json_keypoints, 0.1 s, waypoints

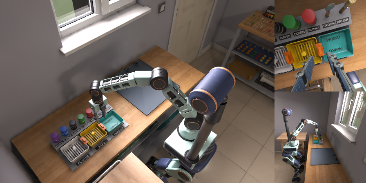R 496 330 171, 0 0 -100, -4 -100 0, 41. Base. Camera -187 792 1364, 42 -50 -76, -74 -67 4
{"arm": {"points": [496.5, 330.6, 290.9, 497.5, 361.0, 170.9, 495.1, 299.7, 171.0]}, "base": [0.0, 0.0, 0.000]}

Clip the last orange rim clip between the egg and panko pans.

{"arm": {"points": [497.0, 330.2, 340.9, 498.7, 387.9, 221.0, 494.0, 273.2, 220.7]}, "base": [-0.4, 0.3, 0.000]}
